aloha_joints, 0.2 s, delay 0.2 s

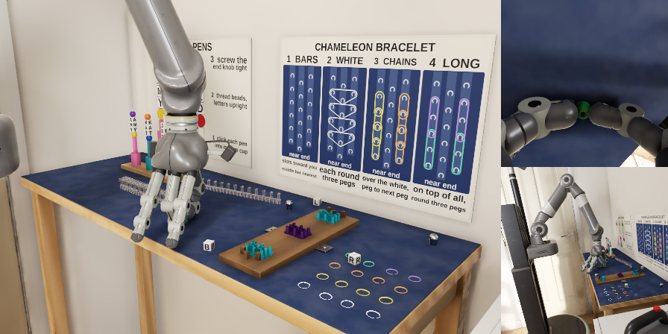R joints -6 37 -25 129 28 27 105, 432 -121 7, -5 -2 -100, -93 -35 5, 9, tips 0 -18 158, 30 120 161, 0 14 161, -30 125 157. Torso joints 762. Base. Camera -156 -706 336, 78 57 -26, 59 -81 0
[-0.108, 0.643, -0.440, 2.250, 0.495, 0.472, 1.825, 0.06, 0.000, -0.018, 0.158, 0.030, 0.120, 0.161, 0.000, 0.014, 0.161, -0.030, 0.125, 0.157, 0.762, 0.000, 0.000, 0.000]

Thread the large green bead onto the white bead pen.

[-0.109, 0.641, -0.441, 2.251, 0.495, 0.473, 1.825, 0.00, 0.000, -0.016, 0.156, 0.030, 0.114, 0.166, 0.000, 0.010, 0.158, -0.030, 0.114, 0.166, 0.762, 0.000, 0.000, 0.000]
